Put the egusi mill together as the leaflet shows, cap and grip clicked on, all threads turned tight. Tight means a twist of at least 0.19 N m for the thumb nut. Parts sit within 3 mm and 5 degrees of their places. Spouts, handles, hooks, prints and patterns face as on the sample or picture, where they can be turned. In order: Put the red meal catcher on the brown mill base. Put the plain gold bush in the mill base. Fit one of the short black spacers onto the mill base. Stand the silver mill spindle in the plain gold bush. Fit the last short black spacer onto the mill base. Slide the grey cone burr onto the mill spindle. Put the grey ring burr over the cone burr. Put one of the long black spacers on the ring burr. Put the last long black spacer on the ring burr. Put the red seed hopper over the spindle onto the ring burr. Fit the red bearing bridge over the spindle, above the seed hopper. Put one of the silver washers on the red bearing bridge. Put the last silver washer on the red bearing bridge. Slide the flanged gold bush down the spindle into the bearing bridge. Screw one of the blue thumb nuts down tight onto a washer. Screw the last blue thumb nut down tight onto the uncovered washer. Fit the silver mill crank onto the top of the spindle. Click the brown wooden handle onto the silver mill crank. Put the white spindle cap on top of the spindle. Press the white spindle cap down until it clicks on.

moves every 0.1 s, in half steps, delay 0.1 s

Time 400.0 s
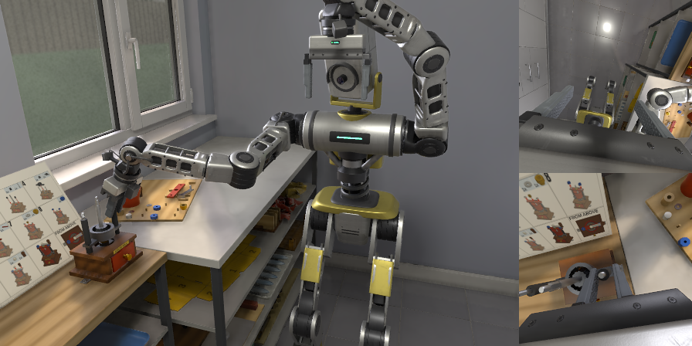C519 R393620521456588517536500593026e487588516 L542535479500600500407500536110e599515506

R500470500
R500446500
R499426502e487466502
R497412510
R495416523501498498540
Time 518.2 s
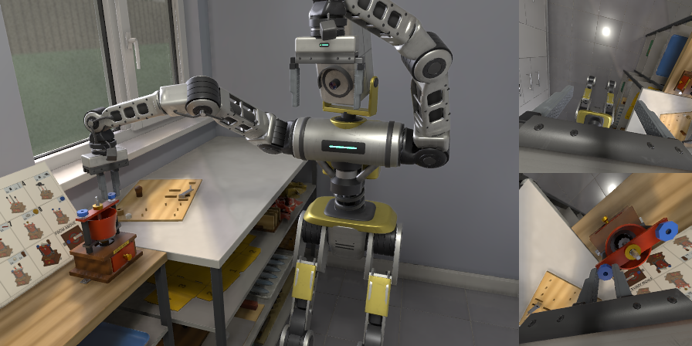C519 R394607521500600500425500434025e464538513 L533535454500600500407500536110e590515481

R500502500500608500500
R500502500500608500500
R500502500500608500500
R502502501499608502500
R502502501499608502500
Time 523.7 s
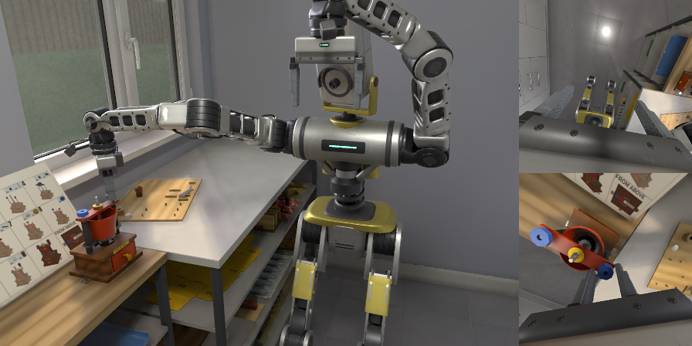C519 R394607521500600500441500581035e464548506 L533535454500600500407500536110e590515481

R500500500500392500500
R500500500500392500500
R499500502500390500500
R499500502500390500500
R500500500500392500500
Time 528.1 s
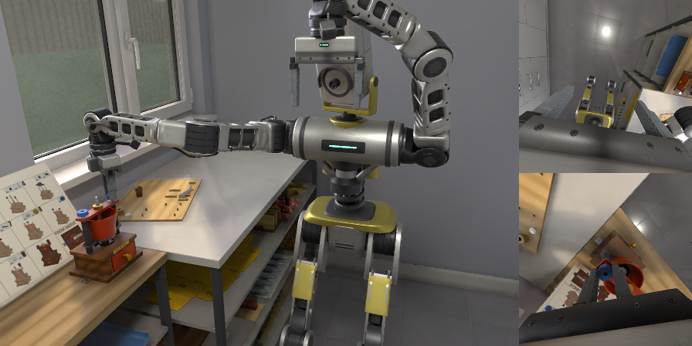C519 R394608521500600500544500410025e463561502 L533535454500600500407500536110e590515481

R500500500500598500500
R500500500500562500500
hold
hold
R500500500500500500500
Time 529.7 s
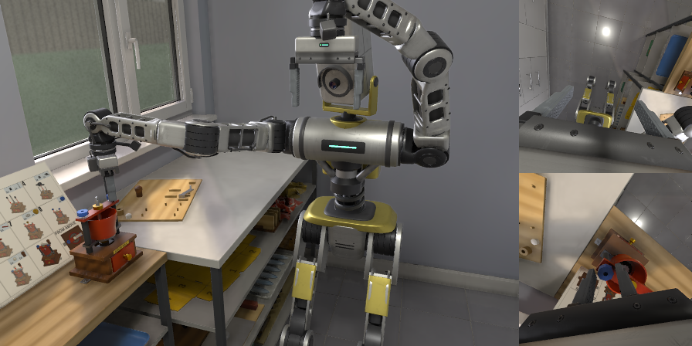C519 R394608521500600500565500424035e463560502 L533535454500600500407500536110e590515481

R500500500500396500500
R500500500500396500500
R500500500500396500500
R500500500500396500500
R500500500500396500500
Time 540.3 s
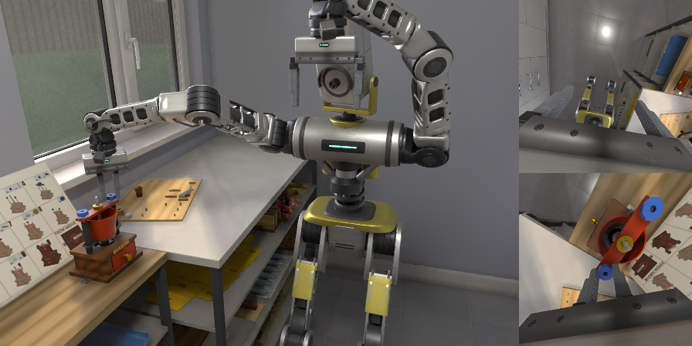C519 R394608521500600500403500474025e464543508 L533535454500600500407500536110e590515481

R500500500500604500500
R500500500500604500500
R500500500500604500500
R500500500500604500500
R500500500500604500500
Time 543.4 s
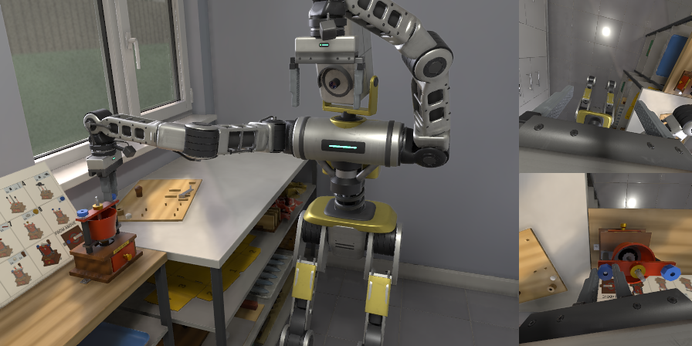C519 R394608521500600500489500401025e462563502 L533535454500600500407500536110e590515481

hold
hold
hold
R500500500500476500500
R500500500500434500500
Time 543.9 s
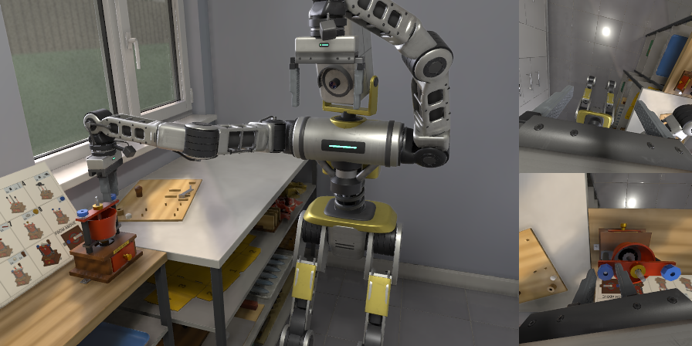C519 R394608521500600500496500400035e462563502 L533535454500600500407500536110e590515481

R500500500500406500500
R500500500500398500500
R500498500500396500500
R500498500500394500500e506484502
R500500500500396500500
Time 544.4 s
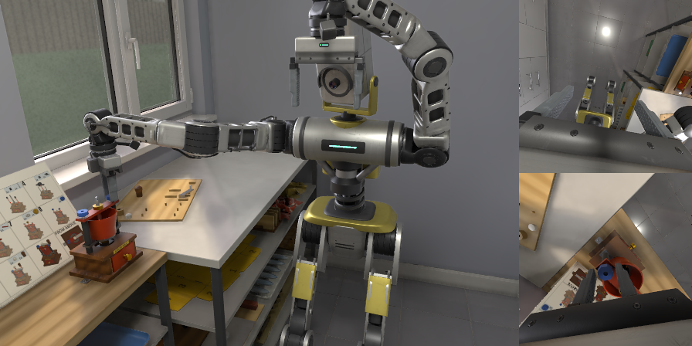C519 R394608521500600500578500438035e463560502 L533535454500600500407500536110e590515481

R501500498500396500500
R500500500500396500500
R500500500500396500500
R500500500500396500500
R500500500500396500500
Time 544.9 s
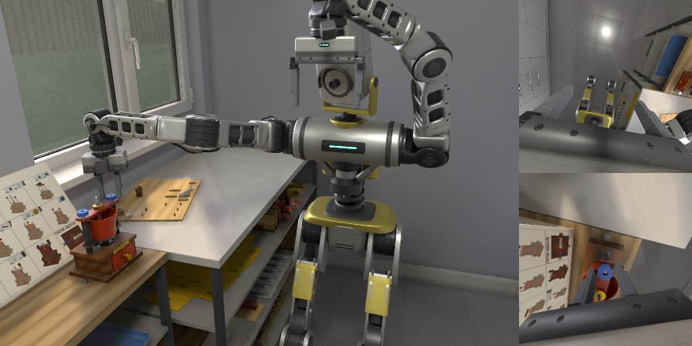C519 R394608521500600500598500521035e463558503 L533535454500600500407500536110e590515481

R500500500499396502500
R500500500499396502500
R500500500500396500500
R500500500500396500500
R500500500500396500500
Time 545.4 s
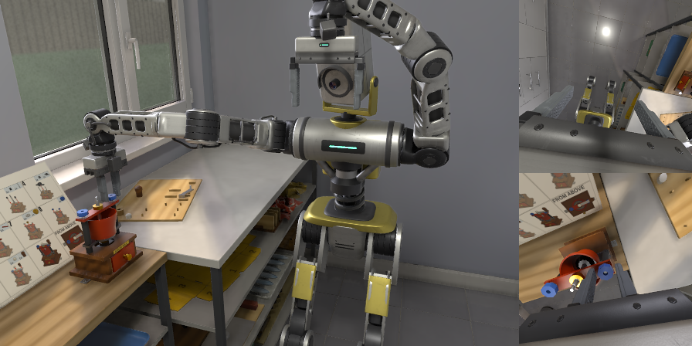C519 R394608521500600500537500593035e463555503 L533535454500600500407500536110e590515481

R500500500500396500500
R500500500500396500500
R500500500500396500500
R500500500500396500500
R500500500499396502500e503476509
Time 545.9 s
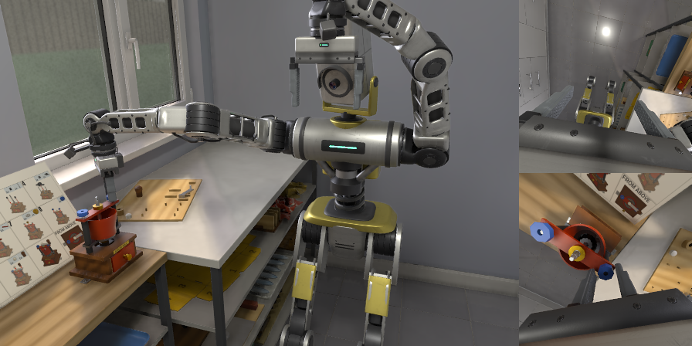C519 R394608521500600500436500577035e464550505 L533535454500600500407500536110e590515481

R500500500500396500500
R500498500500396500500
R500500500500396500500
R500500500500396500500
R499500502500396500500
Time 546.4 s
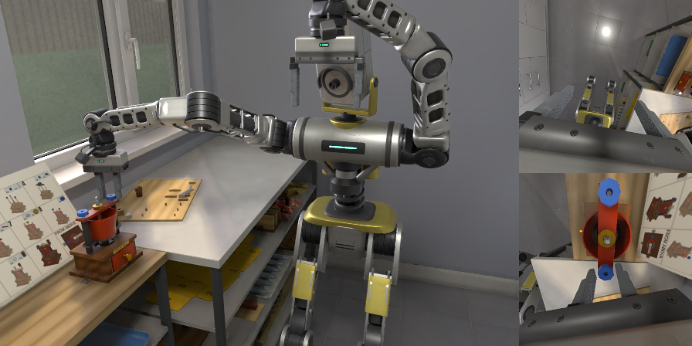C519 R394608521500600500400500499035e464545507 L533535454500600500407500536110e590515481

R500500500500396500500
R500500500500420500500
R500500500500460500500
hold
hold
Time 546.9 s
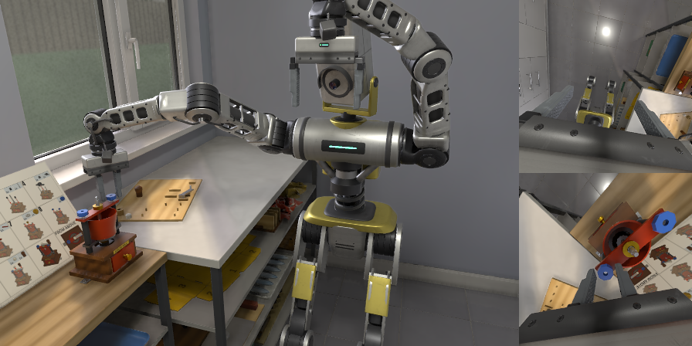C519 R394608521500600500423500437035e464541510 L533535454500600500407500536110e590515481

R500500500500502500485
hold
hold
R500500500500500500491
R500500500500524500500
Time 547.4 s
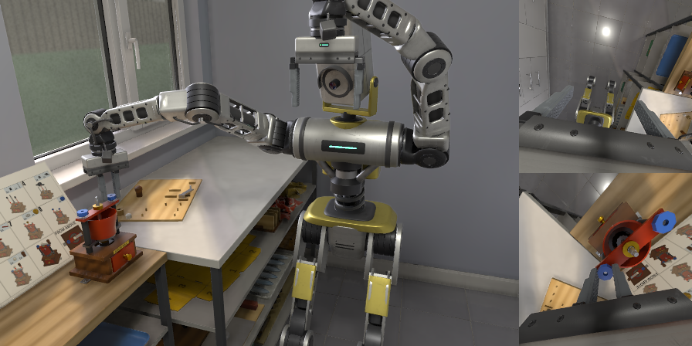C519 R394608521500600500422500437025e464541510 L533535454500600500407500536110e590515481

R500500500500566500500
R500500500500594500500
R500500500500602500500
R500500500500606500500
R500500500500606500500
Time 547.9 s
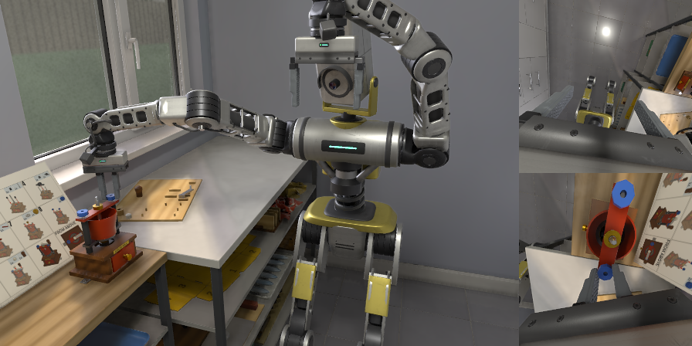C519 R394608521500600500400500502025e464545508 L533535454500600500407500536110e590515481

R500500500500606500500
R500500500500608500500
R500500500500586500500
R500500500500546500500
hold
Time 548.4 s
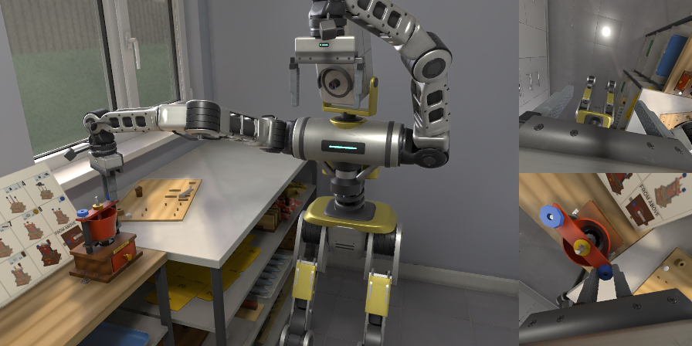C519 R393608521500600500435500576025e464550505 L533535454500600500407500536110e590515481

hold
R502500501500506500510
hold
R500500500500506500500
hold
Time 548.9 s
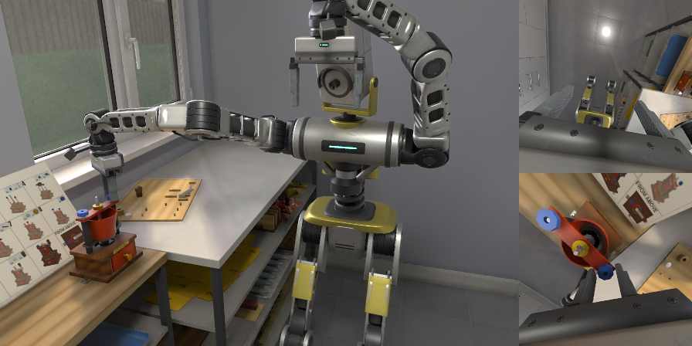C519 R394608521500600500437500578035e464550505 L533535454500600500407500536110e590515481

hold
hold
R502486501
R501470503
R501450509500506500500
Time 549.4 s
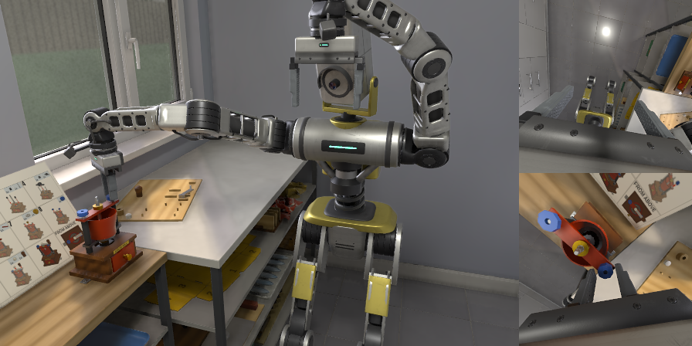C519 R394605521500600500438500578035e464549506 L533535454500600500407500536110e590515481

R504442520502512501500
R509468537501522503500
R515504551503532503500
R515522557503538503500
R515524559503538503500
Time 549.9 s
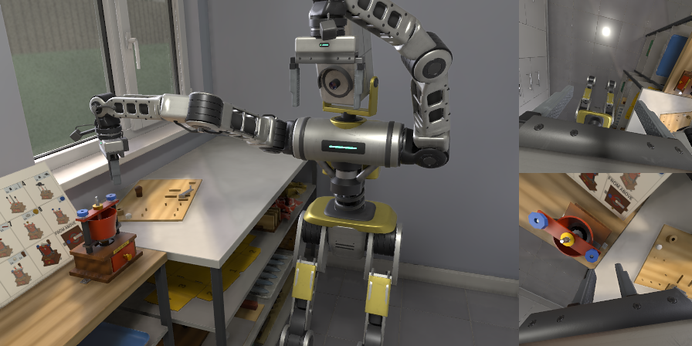C519 R396599530498600502455498589035e465545506 L533535454500600500407500536110e590515481

R517522560503538503500
R517524560503538503500
R515524559503536503500
R515524559505536504500
R515522557505538504500
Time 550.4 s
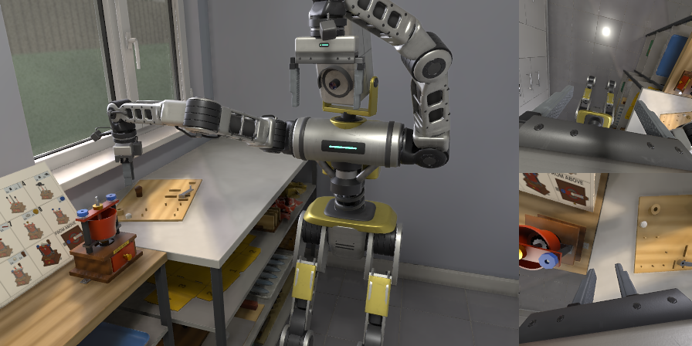C519 R400606547496600505489494599035e464548506 L533535454500600500407500536110e590515481

R517522558503538503500
R517524560503536503500
R515524559503536505500
R517524560503538503500
R517522560503538503500
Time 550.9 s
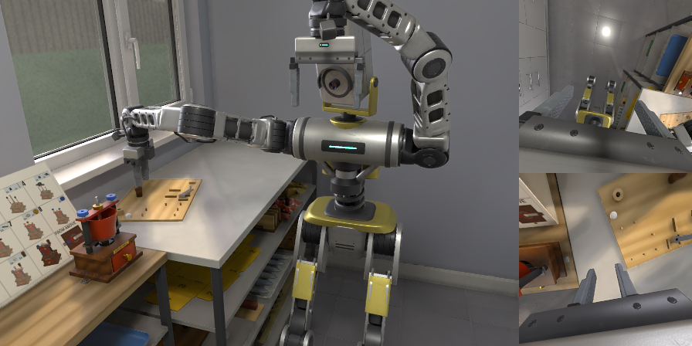C519 R405612563495599510525492597035e460552507 L533535454500600500407500536110e590515481

R517522558503536503500
R517522558503536503500
R515524557503538503500
R517524560503538503500
R517524560505536504500
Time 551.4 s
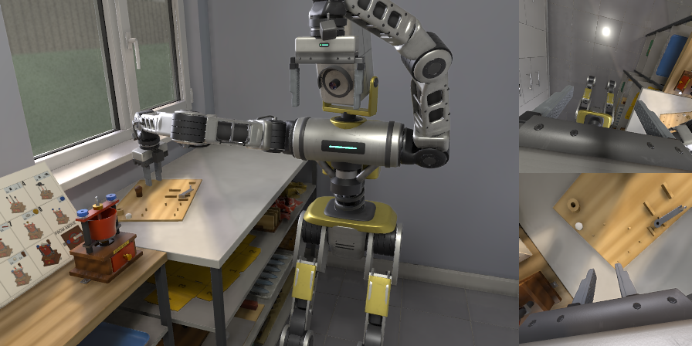C519 R410619581497599514560490579035e452558514 L533535454500600500407500536110e590515481

R517522558503536505500
R517522558503538505500
R517524560503538503500
R517524558503536503500
R517522558503536503500
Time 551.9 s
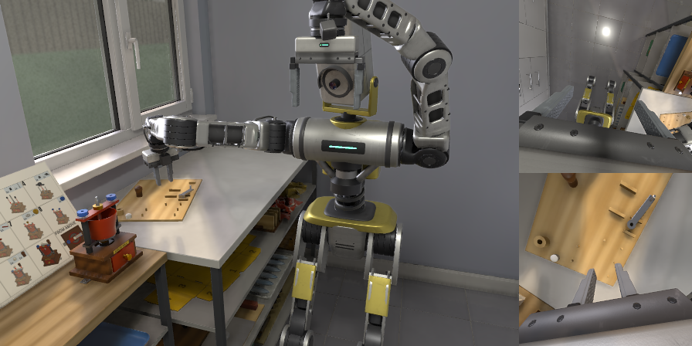C519 R415626597499598518584491553035e446562522 L533535454500600500407500536110e590515481

R517522558503538503500
R515522557503538503500
R517524558505536504500
R517524558505536504500
R517522558503538503500
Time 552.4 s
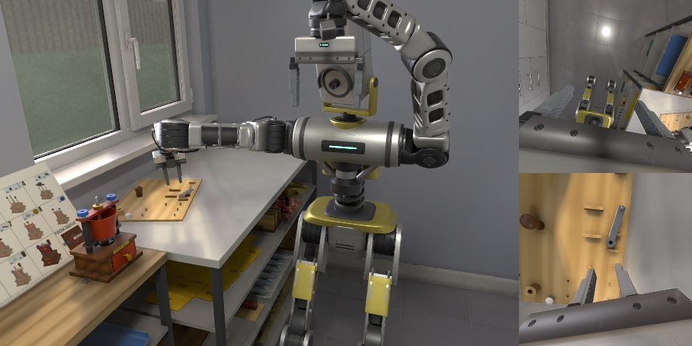C519 R419631611502598521597493523035e441566531 L533535454500600500407500536110e590515481

R517522560503538505500
R517522558503536505500
R518522556503536503500
R517522553503534503500
R514518548503530503500
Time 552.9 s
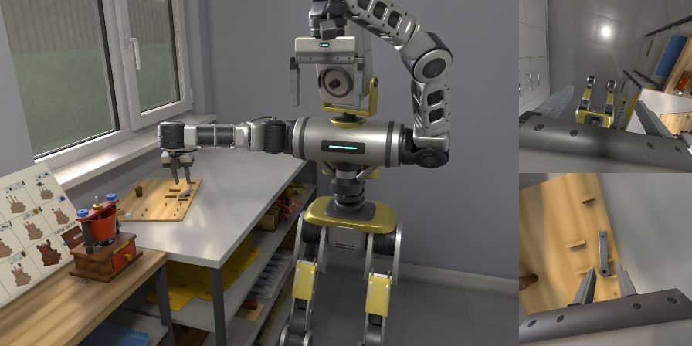C519 R424638627507597522599496488035e436570545 L533535454500600500407500536110e590515481

R510514535501522503500
R506508521502514501500
R503504509502506501500
hold
hold
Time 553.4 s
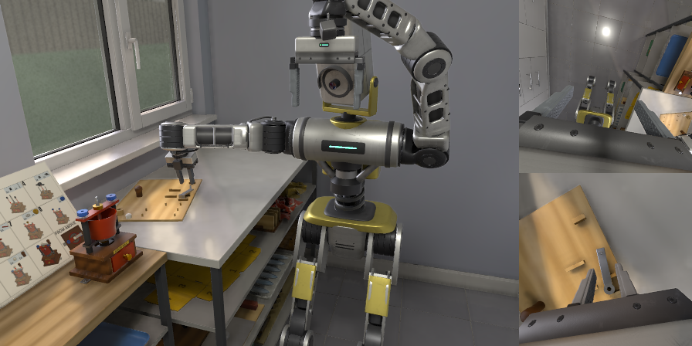C519 R426640634508597522596498473035e435572553 L533535454500600500407500536110e590515481

hold
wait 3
R498508499
R494520500499500497500
R496534501
R497542501
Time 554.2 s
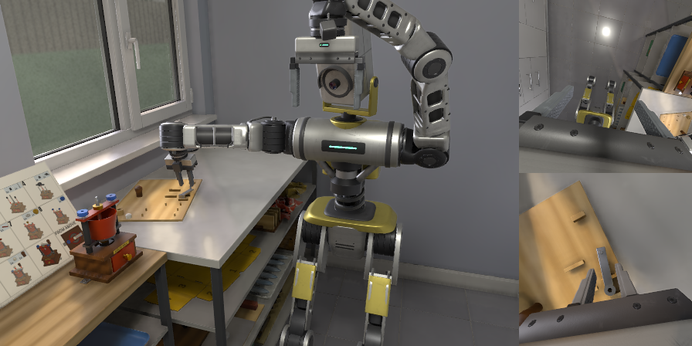C519 R425643634509597522596497473035e435572553 L533535454500600500407500536110e590515481

R498534499
R500522500
R500510500
hold
hold
